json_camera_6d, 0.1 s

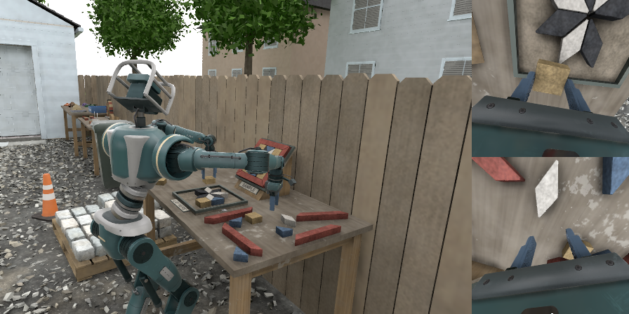R 178 224 1469, -2 96 27, -37 24 -90, 58. L -154 111 1810, -4 98 22, -89 6 -44, 58. Base. Camera 623, 3 -97 -23
{"right": {"position": [0.178, 0.224, 1.469], "rotation": [0.929, 0.117, -0.351, -0.370, 0.242, -0.897], "gripper": 0.058}, "left": {"position": [-0.154, 0.111, 1.810], "rotation": [0.446, 0.209, -0.871, -0.895, 0.065, -0.442], "gripper": 0.058}, "base": [0.000, 0.000, 0.000]}

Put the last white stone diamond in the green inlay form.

{"right": {"position": [0.222, 0.237, 1.446], "rotation": [0.865, 0.137, -0.484, -0.502, 0.200, -0.841], "gripper": 0.058}, "left": {"position": [-0.130, 0.117, 1.793], "rotation": [0.507, 0.203, -0.838, -0.861, 0.080, -0.502], "gripper": 0.052}, "base": [0.000, 0.000, 0.000]}
